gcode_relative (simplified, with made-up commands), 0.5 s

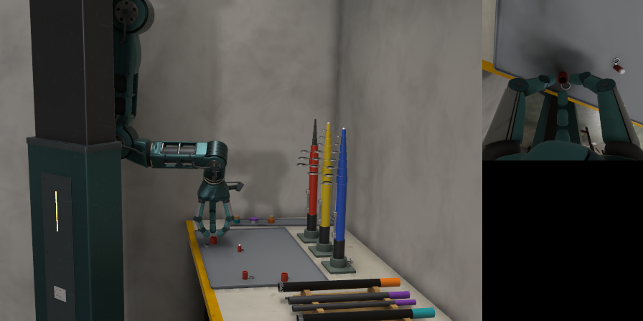R 256 -137 44, 0 0 -100, -73 -68 0, 28, tips 0 -22 152, 19 11 152, -20 11 152. Base. Camera -1062 -1232 548, 79 59 -17, 61 -80 1

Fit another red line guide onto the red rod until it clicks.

G91 G1 X0.3 Y-0.3 Z-17.0 A0.0 B0.0 C0.0 S18.3
M100 (thumb) 0.0 5.1 0.0
M100 (index) -2.9 -1.1 -0.1
M100 (middle) 3.3 -1.4 0.1
